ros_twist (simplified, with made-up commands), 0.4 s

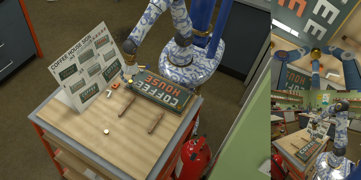R 415 -132 68, -1 0 -100, 100 1 -1, 31, tips 0 -24 146, 21 12 147, -21 11 147. Base. Camera 1220 398 1209, -53 -33 -79, -54 84 1

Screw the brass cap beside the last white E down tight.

twist: {linear: {x: 0.000, y: 0.001, z: 0.000}, angular: {x: 0.02, y: 0.00, z: 1.99}}
gripper: {position: 0.031}
thumb: {thumb_x: 0.000, thumb_y: 0.000, thumb_z: 0.000}
index: {index_x: 0.000, index_y: 0.000, index_z: 0.000}
middle: {middle_x: 0.000, middle_y: 0.000, middle_z: 0.000}
cmd_vel: {linear: {x: 0.000, y: 0.000}, angular: {z: 0.000}}
